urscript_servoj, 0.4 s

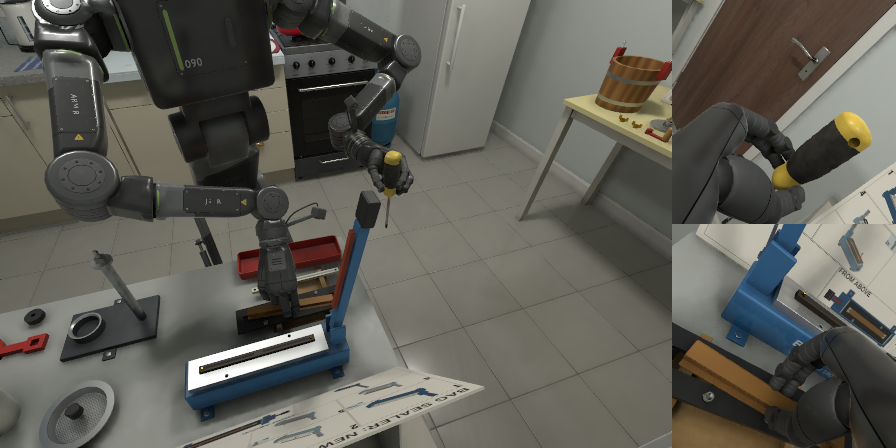R joints 57 16 -100 87 17 -82 109, 459 -45 38, 6 -2 -100, 94 -35 6, 14, tips 15 32 125, 23 60 125, 7 63 126, -10 43 56, -22 42 51. L joints 31 61 -79 124 137 70 7, 444 218 237, 81 -55 -20, -56 -83 0, 20, tips 16 -29 124, 24 -63 125, 7 -65 125, -10 -43 56, -22 -42 51. Torso joints 392. Base. Camera 877 -176 659, -63 38 -68, 52 85 -1
servoj([0.9870, 0.2805, -1.7412, 1.5174, 0.2966, -1.4292, 1.9107]) # right
rq_move(218) # right
set_thumb([0.015, 0.032, 0.125]) # right
set_index([0.023, 0.060, 0.125]) # right
set_middle([0.007, 0.063, 0.126]) # right
set_ring([-0.010, 0.043, 0.056]) # right
set_little([-0.022, 0.042, 0.051]) # right
servoj([0.5485, 1.0590, -1.3835, 2.1729, 2.3907, 1.2233, 0.1281]) # left
rq_move(201) # left
set_thumb([0.016, -0.029, 0.124]) # left
set_index([0.024, -0.063, 0.125]) # left
set_middle([0.007, -0.065, 0.125]) # left
set_ring([-0.010, -0.043, 0.056]) # left
set_little([-0.022, -0.042, 0.051]) # left
set_torso([0.392])
set_base([0.000, 0.000, 0.0000])

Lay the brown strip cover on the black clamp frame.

servoj([0.9891, 0.2812, -1.7394, 1.5226, 0.2979, -1.4341, 1.9089]) # right
rq_move(205) # right
set_thumb([0.015, 0.029, 0.124]) # right
set_index([0.024, 0.063, 0.124]) # right
set_middle([0.007, 0.066, 0.126]) # right
rq_move(240) # left
set_thumb([0.018, -0.046, 0.119]) # left
set_index([0.023, -0.056, 0.123]) # left
set_middle([0.006, -0.058, 0.123]) # left
set_little([-0.021, -0.042, 0.051]) # left
